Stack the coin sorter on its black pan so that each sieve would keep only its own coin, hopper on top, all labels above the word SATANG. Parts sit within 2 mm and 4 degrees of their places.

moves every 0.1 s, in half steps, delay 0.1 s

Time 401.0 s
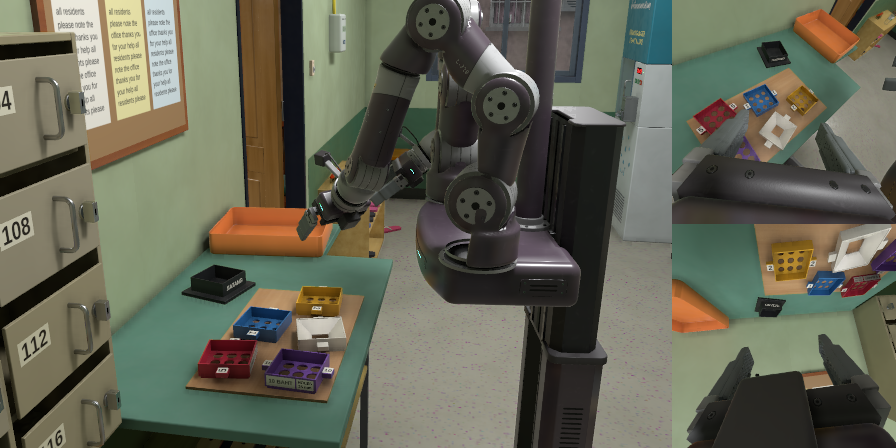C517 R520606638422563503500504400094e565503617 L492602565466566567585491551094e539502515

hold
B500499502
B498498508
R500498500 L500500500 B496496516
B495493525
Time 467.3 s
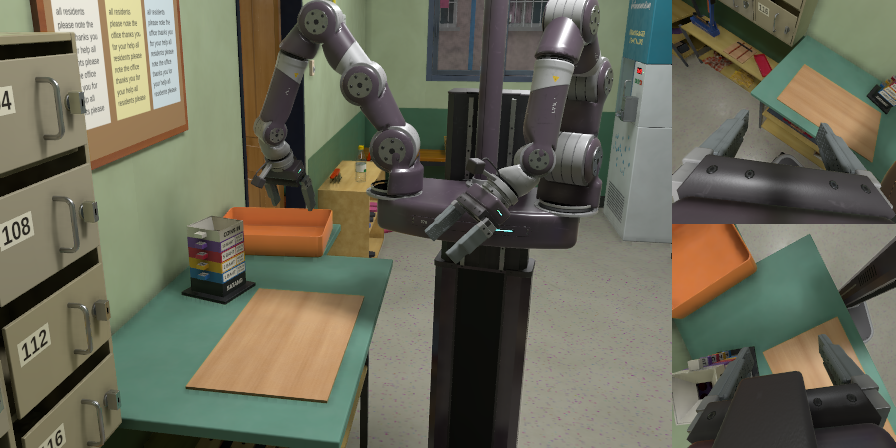C517 R472617655521590539589498455094e491503625 L546602536426566487476492597094e608502566

hold
hold
hold
hold
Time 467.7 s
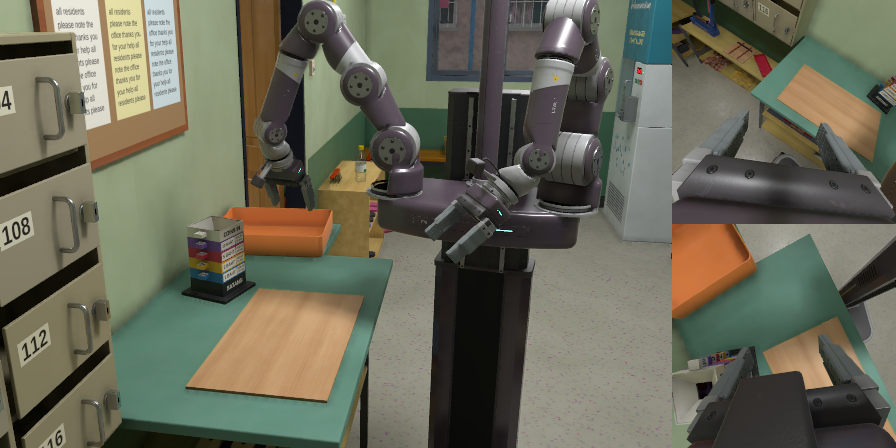C517 R472617655521590539589498455094e491503625 L546602536426566487476492597094e608502566

hold
hold
hold
hold
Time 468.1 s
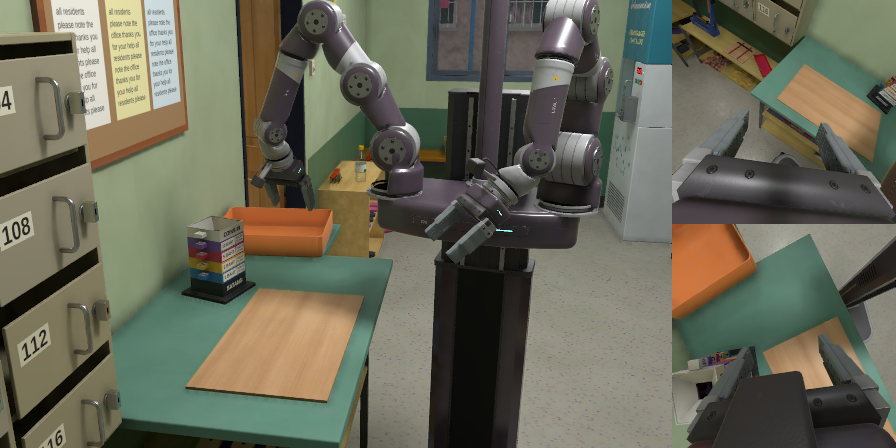C517 R472617655521590539589498455094e491503625 L546602536426566487476492597094e608502566

done
